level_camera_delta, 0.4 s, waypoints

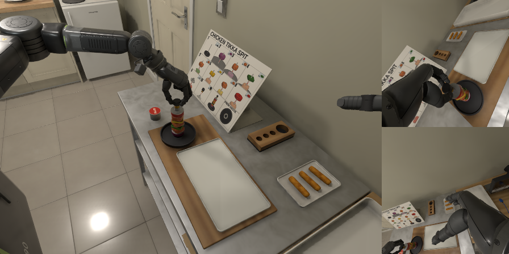R 239 171 207, -26 57 78, 95 29 10, 96, tips 15 -12 123, 21 106 124, 4 106 125, -13 107 122, -28 104 102. L -41 485 627, 0 100 0, -100 0 8, 21, tips 17 -27 124, 24 -64 125, 6 -64 125, -10 -42 56, -22 -42 51. Camera 675, 1 70 72, 100 -2 0

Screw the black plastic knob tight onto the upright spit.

R500500500500500500500 L501502500500527500485t498472490i498514495m500514494r500499500l500500500
